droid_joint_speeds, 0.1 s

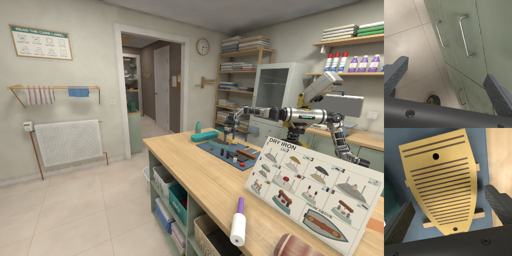R joints 94 133 -99 110 85 -86 111, 118 -582 934, -1 0 -100, -73 68 1, 102. L joints 8 22 -13 100 -145 80 -150, 445 194 762, 29 -30 -91, 19 -91 36, 110. Torso joints 430. Base. Camera 1513 -686 1440, -94 -16 -29, -18 98 4

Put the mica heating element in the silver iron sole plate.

[0.00, -0.02, -0.02, -0.02, 0.00, 0.02, 0.00, 0.37, 0.00, 0.00, 0.00, 0.01, 0.00, 0.00, 0.01, 0.00, -0.001, 0.000, 0.000, 0.00]
